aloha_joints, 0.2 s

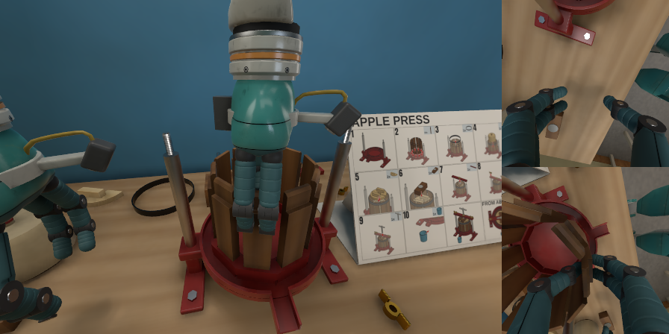R joints 100 37 -90 107 -85 73 96, 368 -10 191, -4 1 -100, -99 13 4, 7, tips 0 -10 145, 12 15 146, -12 14 146. L joints 63 67 -62 134 -103 88 -76, 314 199 161, 0 0 -100, -91 -42 0, 53, tips 0 35 145, 12 -34 146, -12 -34 146. Torso joints 481. Base. Head 0 28. Camera 199 0 344, 88 0 -47, 0 -100 0
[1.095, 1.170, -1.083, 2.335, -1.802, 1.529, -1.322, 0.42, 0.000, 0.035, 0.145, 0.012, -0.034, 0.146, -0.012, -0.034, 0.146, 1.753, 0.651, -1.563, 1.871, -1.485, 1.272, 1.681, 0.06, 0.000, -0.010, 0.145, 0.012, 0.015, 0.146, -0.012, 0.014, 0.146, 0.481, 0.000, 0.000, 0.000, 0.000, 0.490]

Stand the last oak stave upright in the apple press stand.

[1.096, 1.171, -1.082, 2.336, -1.801, 1.530, -1.322, 0.42, 0.000, 0.036, 0.145, 0.012, -0.035, 0.146, -0.012, -0.035, 0.146, 1.753, 0.650, -1.564, 1.871, -1.487, 1.271, 1.683, 0.00, 0.000, -0.011, 0.145, 0.012, 0.014, 0.146, -0.012, 0.013, 0.146, 0.481, 0.000, 0.000, 0.000, 0.000, 0.490]
